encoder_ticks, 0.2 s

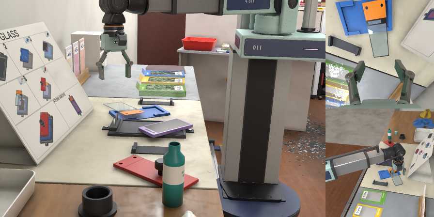R joints 54 89 172 75 3 -89 -81, 479 -564 96, 5 3 -100, 46 -89 0, 76. Torso joints 641. Camera 1732 -334 381, -95 -6 -29, -7 100 2
2660,3065,172,75,2086,1037,1122,76,641

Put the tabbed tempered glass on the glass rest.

2623,3045,175,79,2098,1061,1112,76,641
